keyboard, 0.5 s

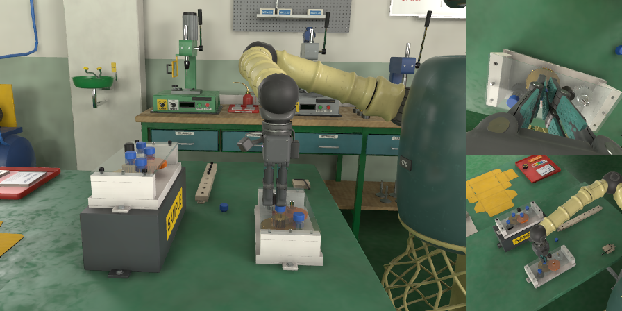R 97 317 870, 1 100 0, 4 0 100, 6. Base. Camera 1271, 0 25 97, 100 -2 0

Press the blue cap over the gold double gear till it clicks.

> f12 z2
